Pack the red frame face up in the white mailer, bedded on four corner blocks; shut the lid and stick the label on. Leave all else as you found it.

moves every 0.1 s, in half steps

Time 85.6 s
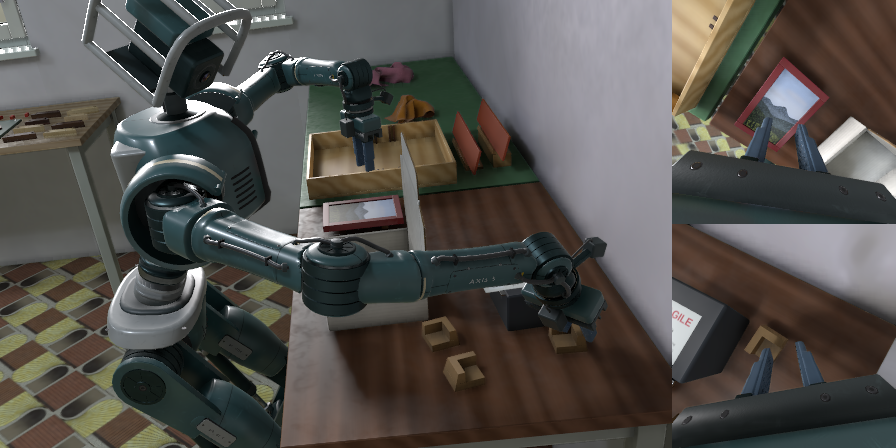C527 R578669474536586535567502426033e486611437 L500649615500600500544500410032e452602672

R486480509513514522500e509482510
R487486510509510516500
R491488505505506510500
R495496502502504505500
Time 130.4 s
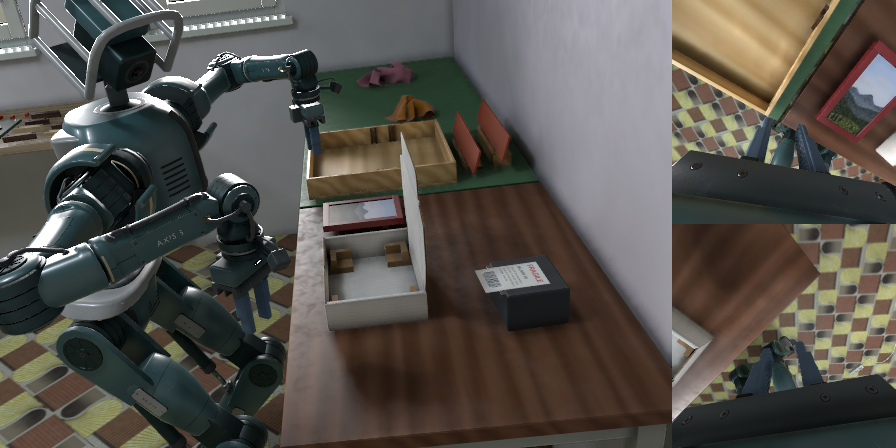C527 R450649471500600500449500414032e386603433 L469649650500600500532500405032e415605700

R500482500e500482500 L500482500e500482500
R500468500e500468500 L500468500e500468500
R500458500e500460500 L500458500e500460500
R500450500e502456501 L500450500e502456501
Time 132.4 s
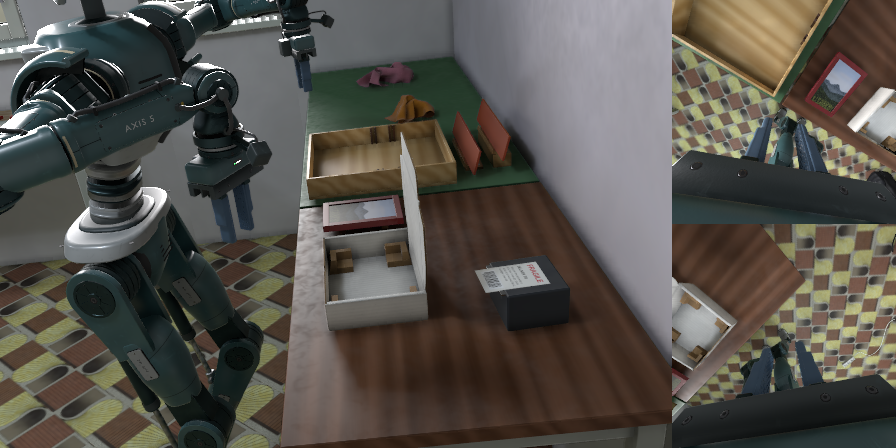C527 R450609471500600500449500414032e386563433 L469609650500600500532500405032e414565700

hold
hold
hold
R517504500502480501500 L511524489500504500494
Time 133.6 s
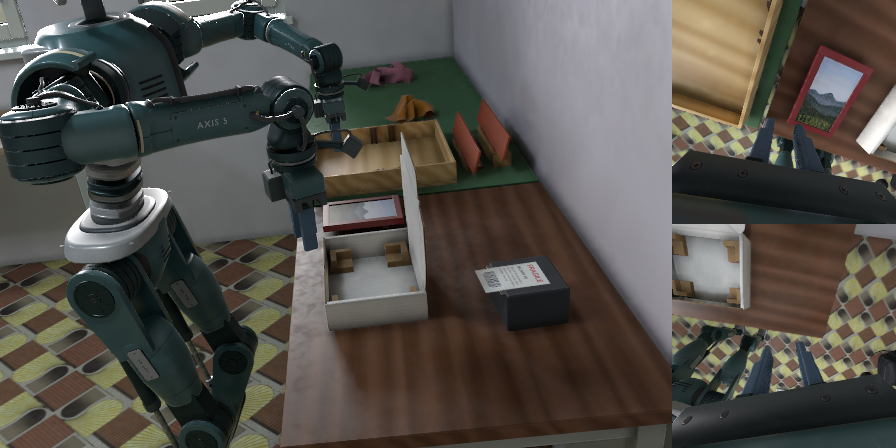C527 R476616473499600509543508410032e407556437 L485647636500600500513500401026e436571691

R565518504505426493500 L543596461500514500500
R567518505507426492500 L542592463498514499500
R567518505507426492500e554500526 L537584467498514499500
R564518506506426490500e554502527 L527564474501510498500
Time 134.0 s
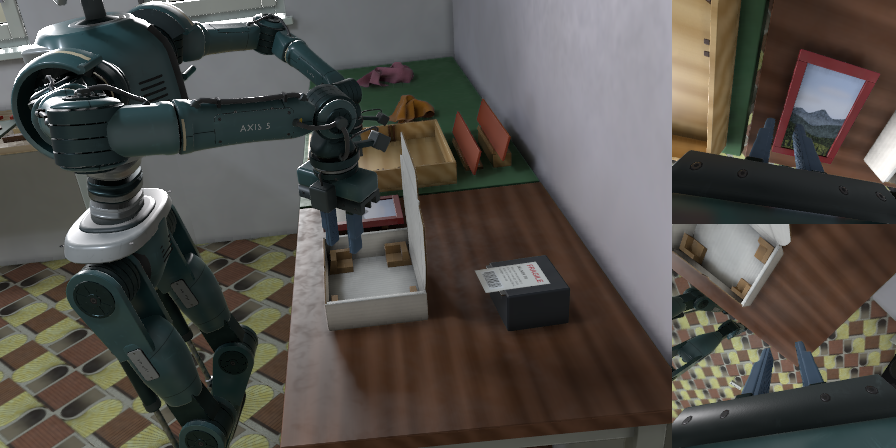C527 R490620474499599513583508445032e419556442 L493666628499600500503500400026e448579682

R564516506506426490500e553508529 L519542484501506498500
R562518505506430490500e552512531 L509518493
R559516504506434490500 L503506499
R544512502506450491500
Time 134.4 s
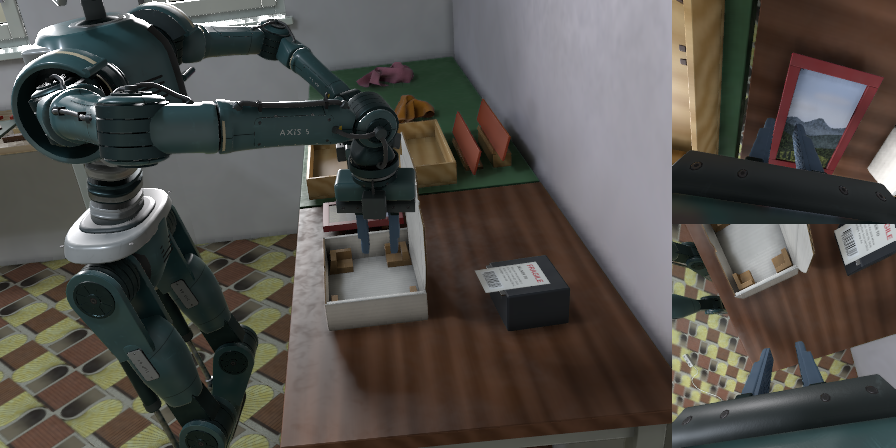C527 R503623475499599517600502492032e430558449 L495670627500600500501500400026e450582678

R529508503502468494500
R513504501501484496500
hold
hold
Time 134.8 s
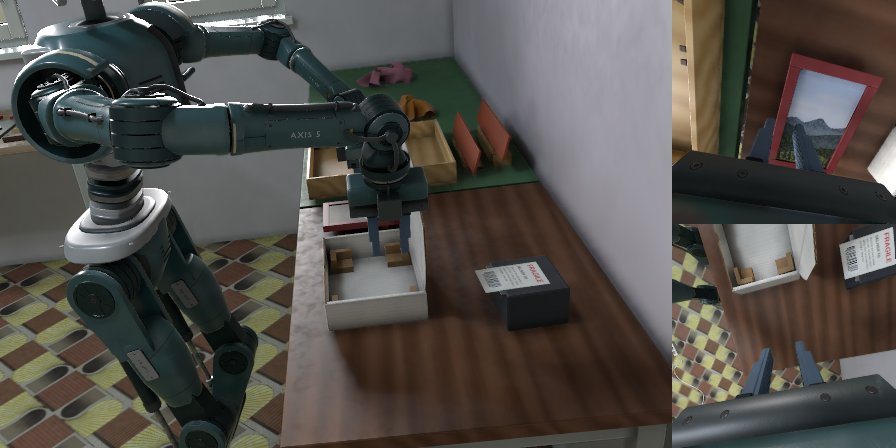C527 R506624475499598518600500502032e433560451 L495670627500600500501500400026e450582678

R500500500
hold
L500504500
L499508502
L499512502500502500500
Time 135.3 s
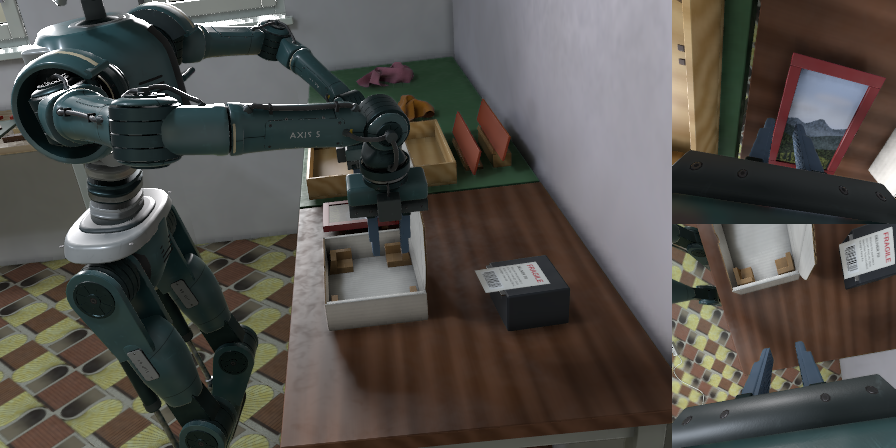C527 R506624475500598518600500502032e433560451 L495671627500600500501500400026e450583678

L499512502
L499512502
L499512502
L499512502
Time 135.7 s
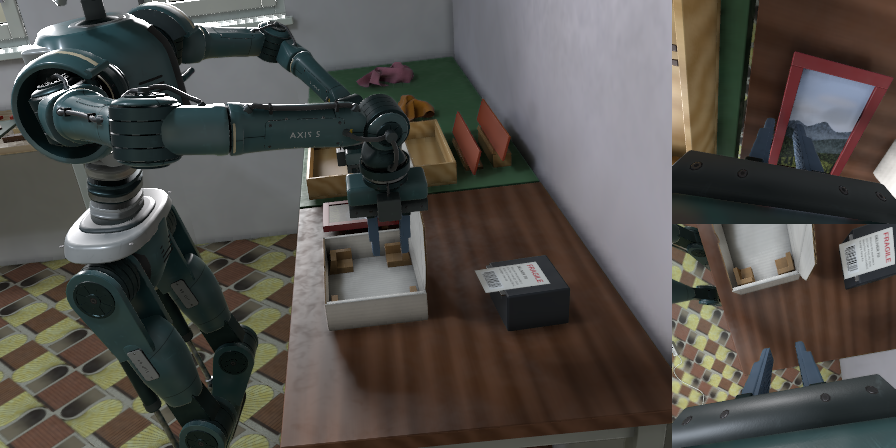C527 R506624475500598518600500502032e433560451 L494673628500600500500500400026e450584678

L499512502
L499512502
L500512500
L500510500
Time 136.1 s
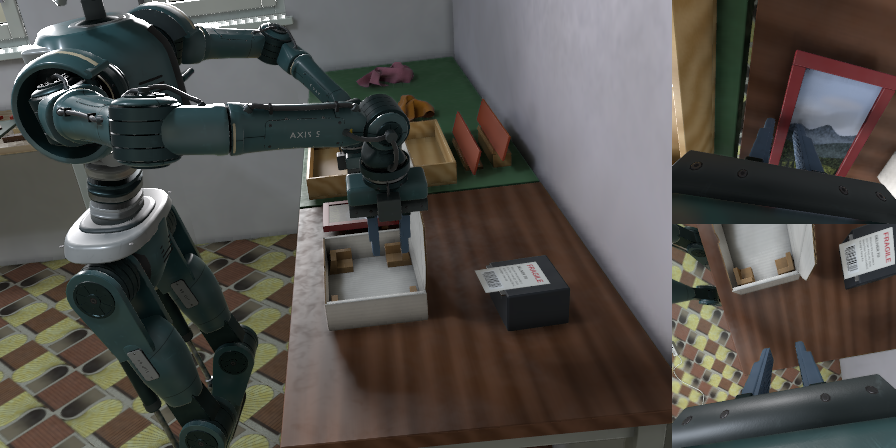C527 R506624475500598518600500502032e433560451 L494676628500600500500500400026e451585677

L500510500
L500512500
L500512500
L500500500
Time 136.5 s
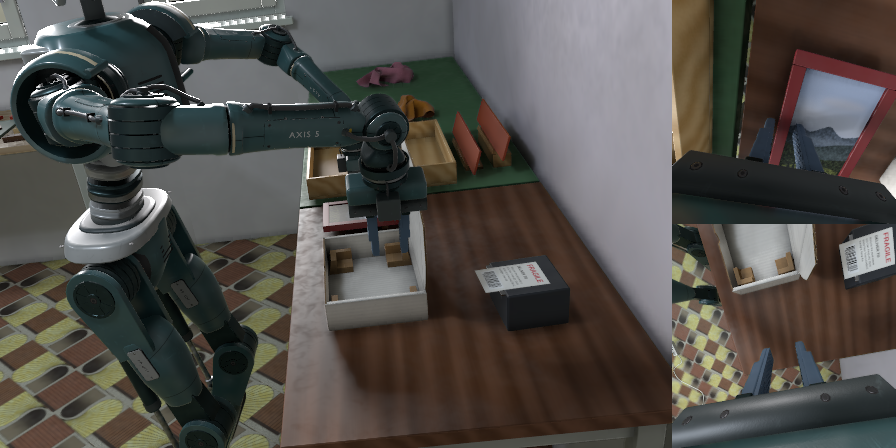C527 R505624475500598518600500502032e433560451 L494677628500600500500500400026e451586677

hold
hold
hold
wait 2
L500500500500500500494
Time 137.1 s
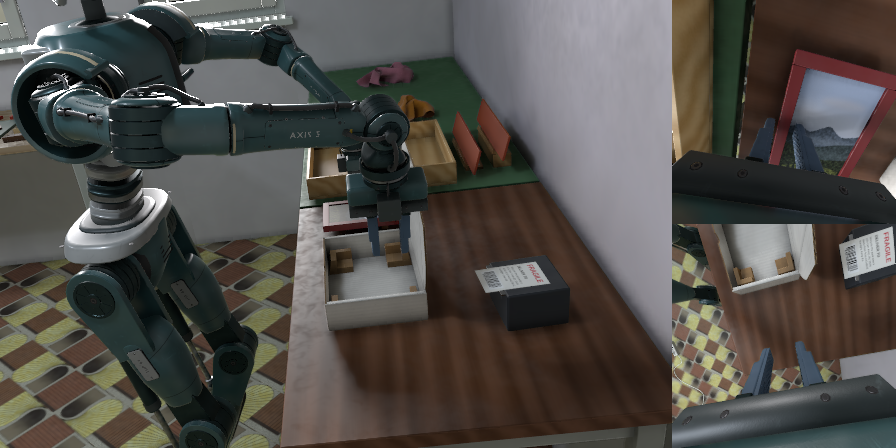C527 R506624475500598518600500502032e433560451 L494677628500600500500500400026e451586677

L502500501
L502500501500500500494
hold
L500500500500500500495
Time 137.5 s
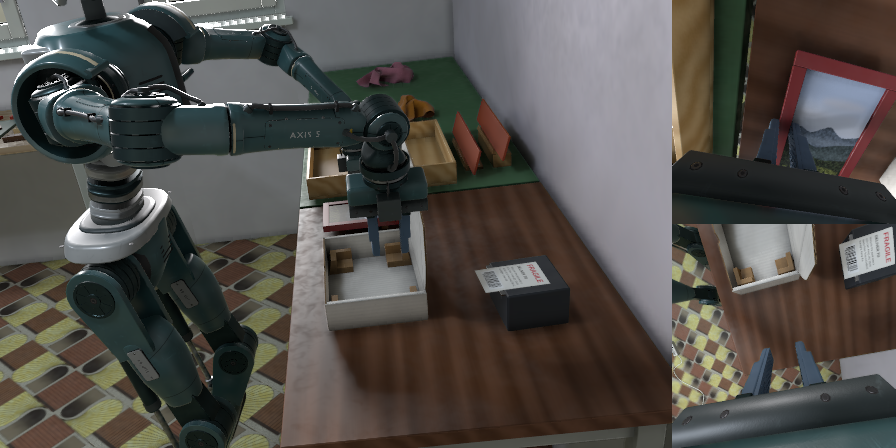C527 R506624475500598518600500502032e433560451 L494677628500600500500500400015e451586677

hold
L500500500500500500495
L500500500500500500504
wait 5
L499502502
hold
hold
L499484502
L498464499
L498446489498496499500
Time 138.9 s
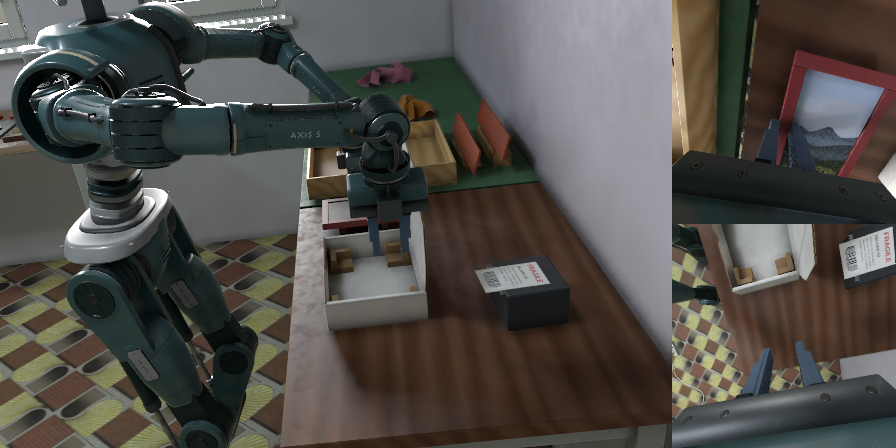C527 R506624475499598518600500502032e433560451 L494674628500600501500501400014e450584678

L494440476498488499500
L483442457498476499500
L469450436499464502500
L454458424499456502500
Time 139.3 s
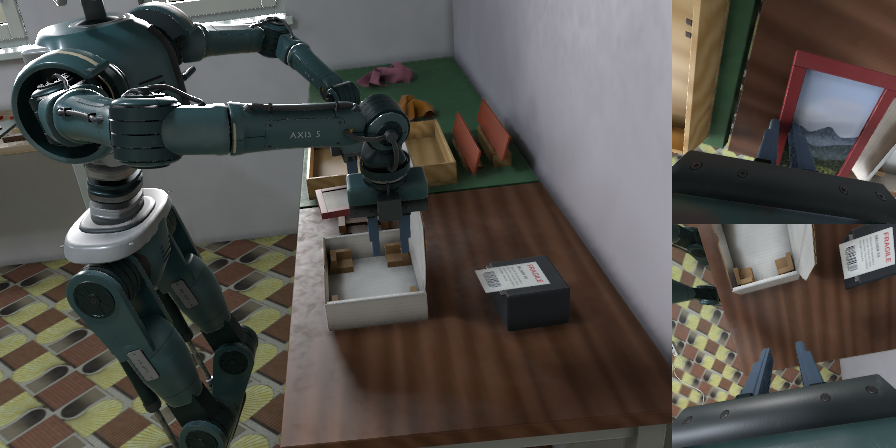C527 R506624475499598518600500502032e433560451 L491662620500600500517500401014e451581678

L447464417500450500500
L446472412498448499500
L450478408497448501500
L461484403497448501500e541512439
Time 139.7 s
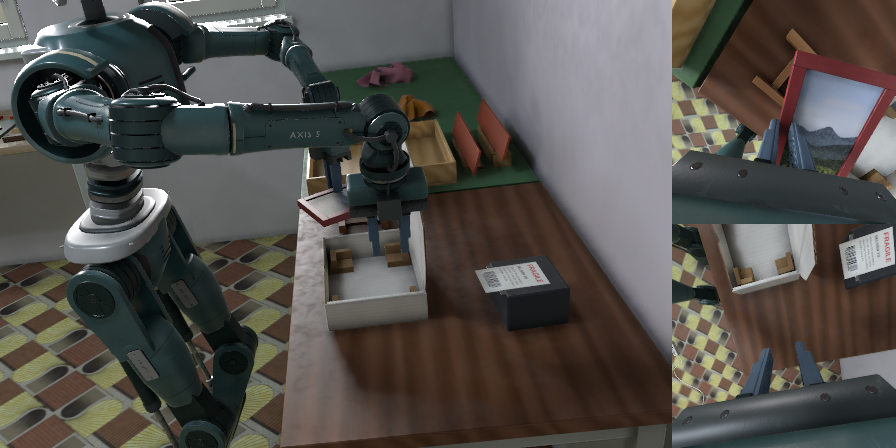C527 R506624475500598517600500502032e433560451 L480656601500600500551500414014e457583670

L468492400498448499500
L481498396498448499500
L492502394497448501500
L503506394497448501500
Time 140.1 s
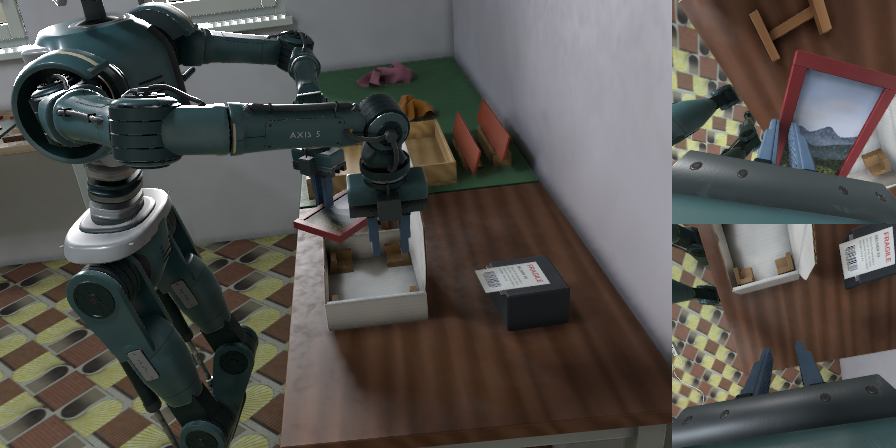C527 R506624475500598517600500502032e433560451 L475655580500600500580501439014e466587652

L510510392498448499500
L516510393498448499500
L520512394498448499500
L523514402499450497500
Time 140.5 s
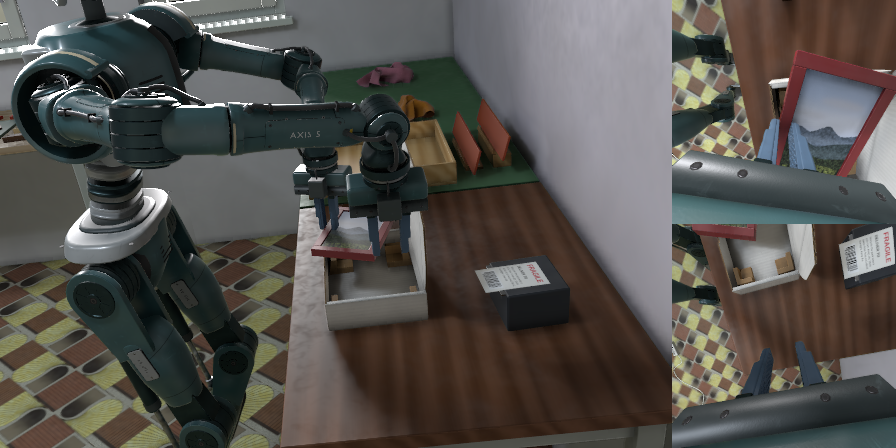C527 R506624475500598517600500502032e433560451 L478658557499600500596501474014e469592630

L525512409499454497500
L521510431499464497500
L515506456499476497500
L510502480
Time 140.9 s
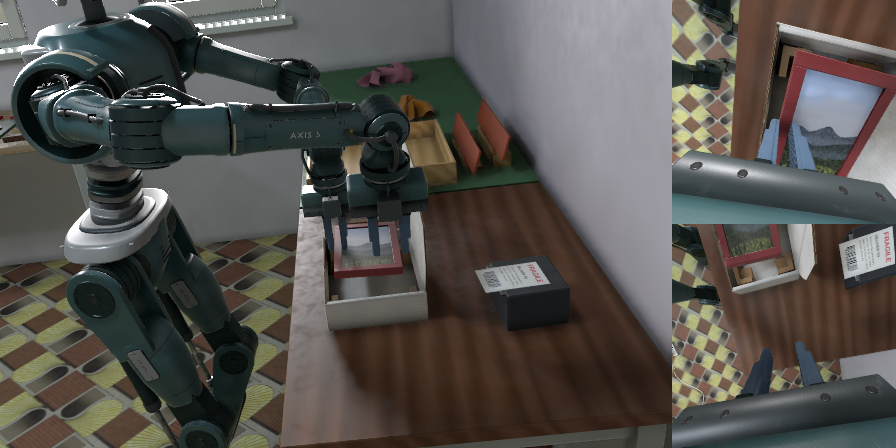C527 R506624475500598518600500502032e433560451 L482661542499600500600501500014e468595615

hold
hold
hold
L502508501500498500500
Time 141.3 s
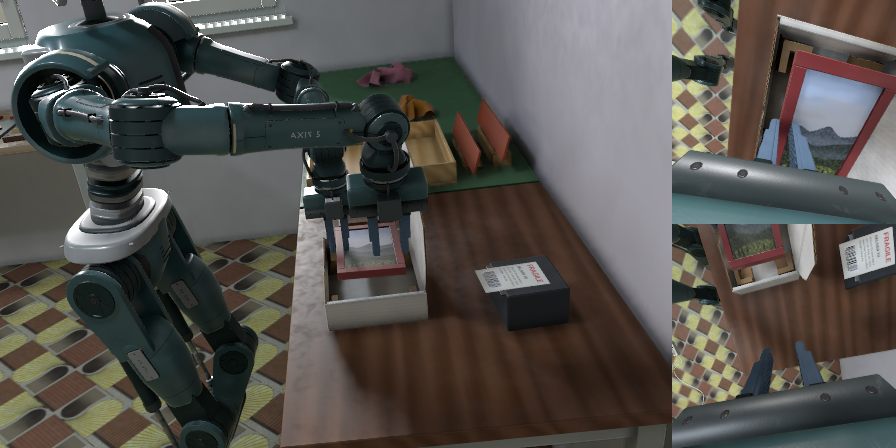C527 R506624475500598518600500502032e433560451 L483661541500600500600500501014e468595614

L504520501
L503532503
L501538503501500498500
L502540501
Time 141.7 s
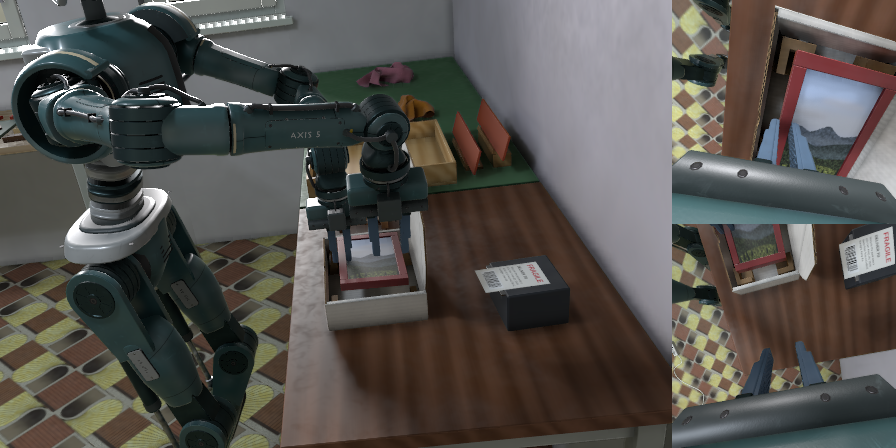C527 R506624475499598518600500502032e433560451 L483668542500600500600500502014e467597613

L500540500
L500536500
L500530500
L502522501
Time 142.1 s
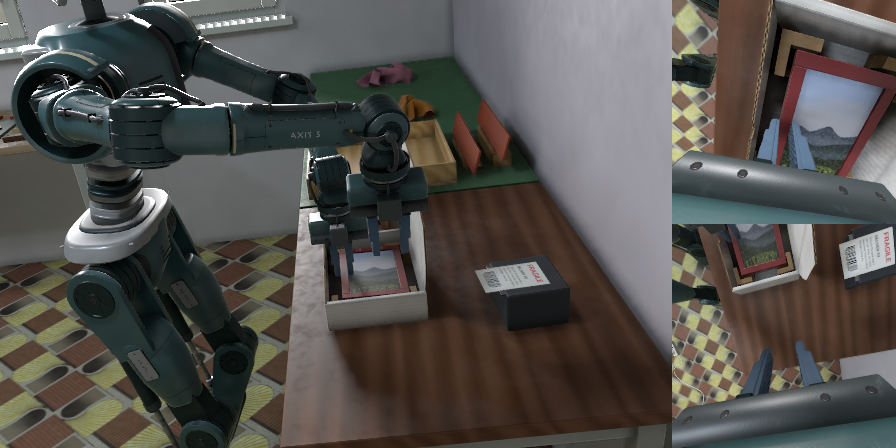C527 R506624475500598518600500502032e433560451 L483675542500600500600500502014e465601612

L500516500
L500510500
L500506500
hold
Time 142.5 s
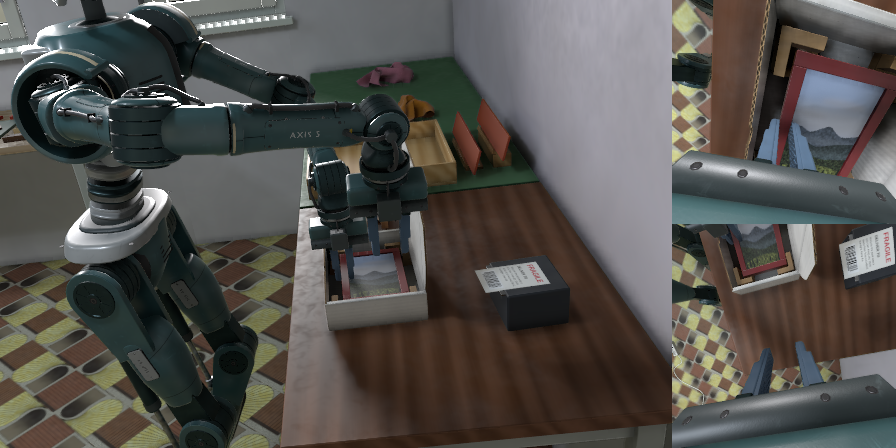C527 R506624475500598518600500502032e433560451 L483677542500600500600500502014e464602611

L500502500
hold
hold
L500500500499500502510
L500500500499500502506
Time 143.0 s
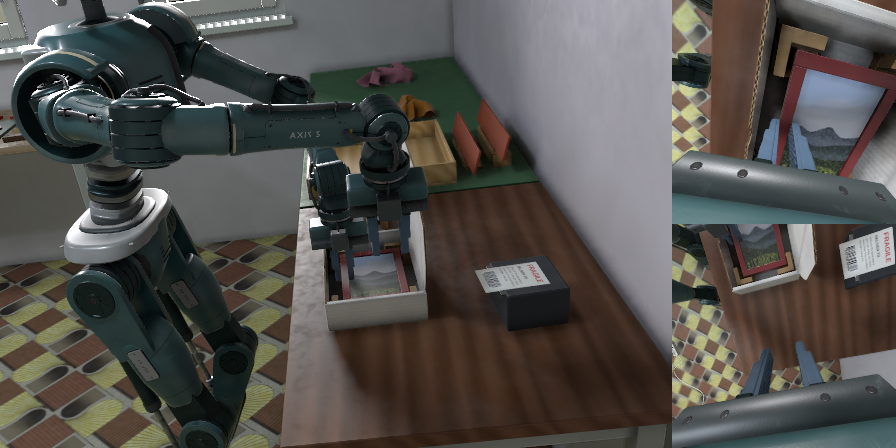C527 R506624475500598518600500502032e433560451 L483678542500600500600500502014e464602611

hold
hold
hold
hold
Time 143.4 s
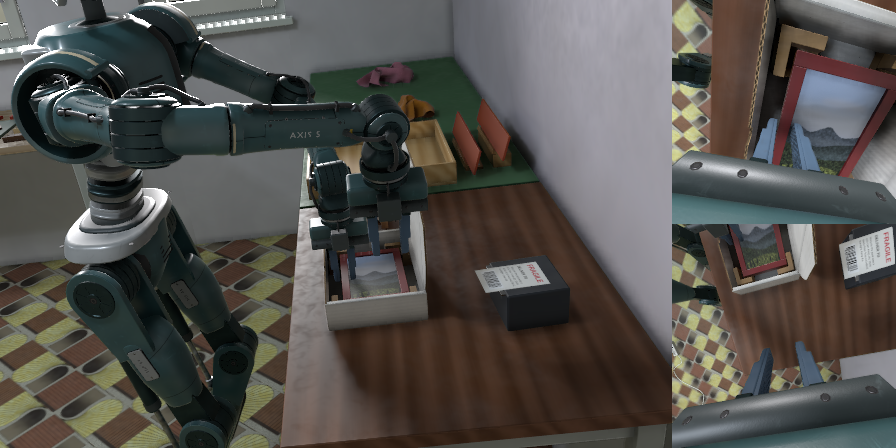C527 R506624475500598518600500502032e433560451 L483678542500600500600500502020e464602611

hold
hold
L500478500
L499452502500500500510
L505428510
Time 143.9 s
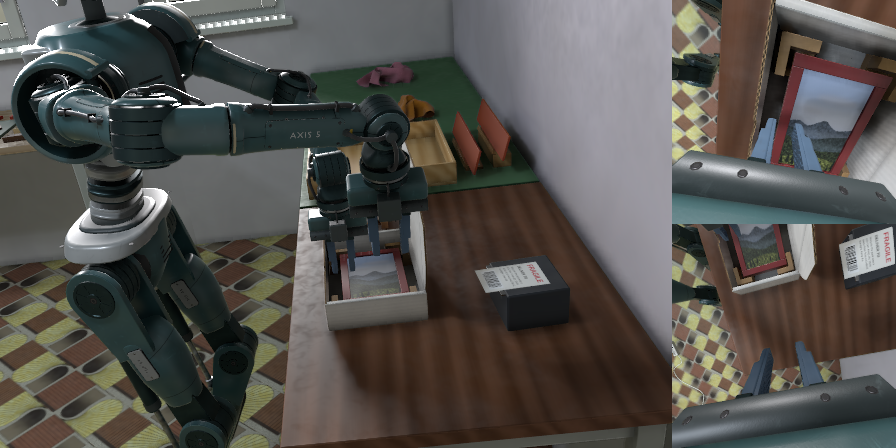C527 R506624475500598518600500502032e433560451 L483671542500600500600500502027e465600612

R501500503 L510416523
R506498511 L520408542
R514496525 L529404557
R529492552 L537404566
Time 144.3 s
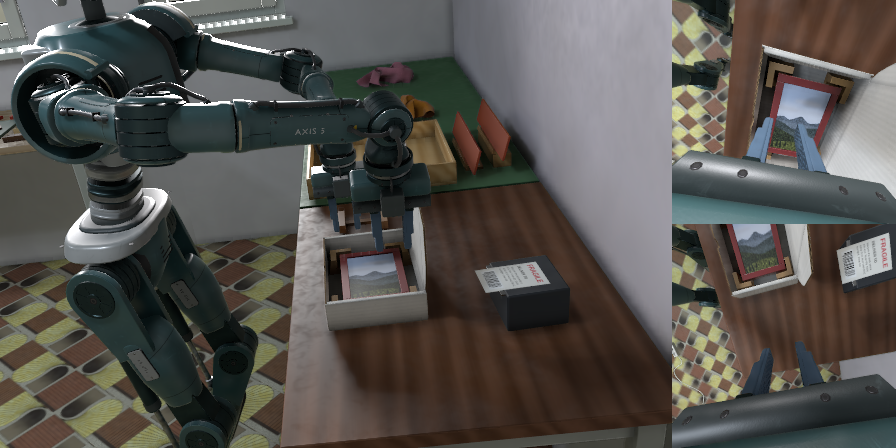C527 R508623478499598518600500502032e435560452 L488651551500600500600500503030e470591622

R543490577 L540408569
R552488591e557492563 L546410569
R553490594 L552412570
R542496574 L560418566
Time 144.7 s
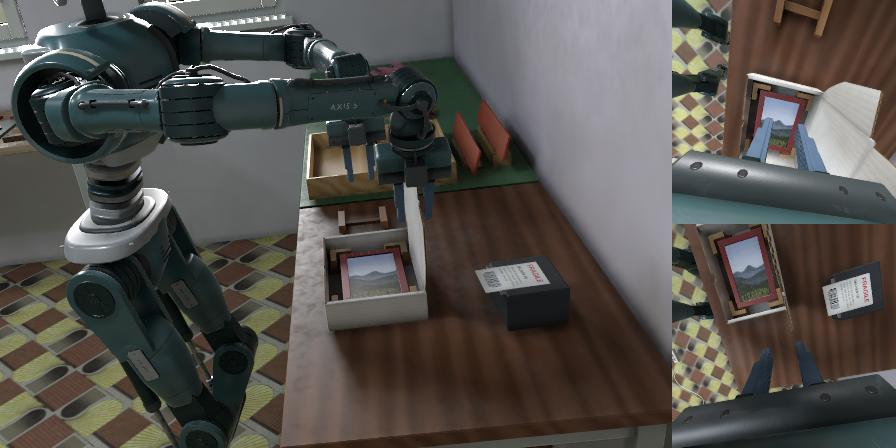C527 R518621497499598517600500502032e446559465 L498632566500600499600500502030e472580635

R525502551 L570426564
R511502521 L576442558
R503502508 L579460550501502498500
L565482536
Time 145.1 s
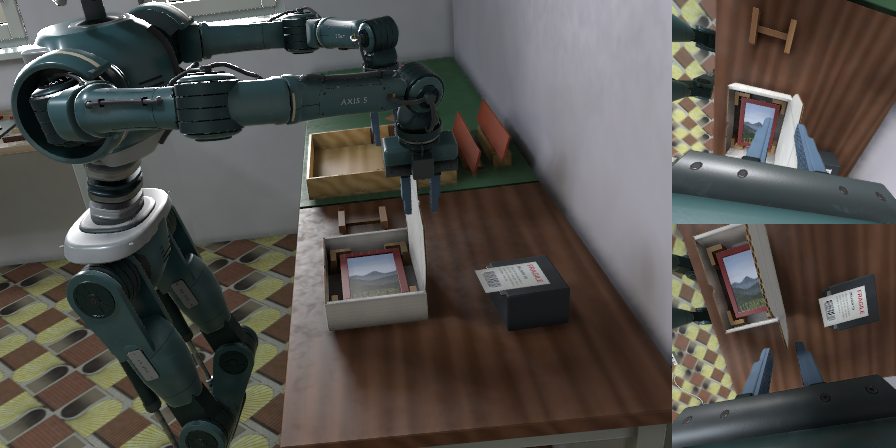C527 R521622502499598517600500502032e450560470 L515621578500600499600500502030e472573639

L546496525
L523502511
L507502503
hold
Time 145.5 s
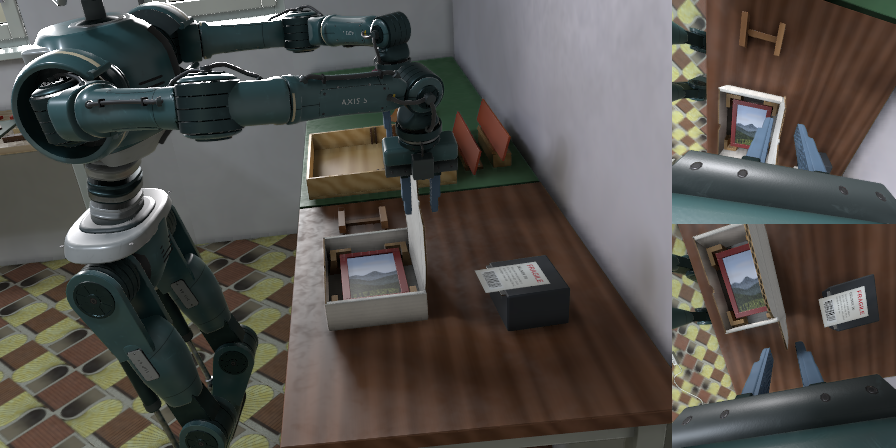C527 R521622502499598518600500502032e450560470 L519622580500600500600500502030e472572638

hold
hold
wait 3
R501504503500500500497 L499516502500500500497
R502512505 L500532504
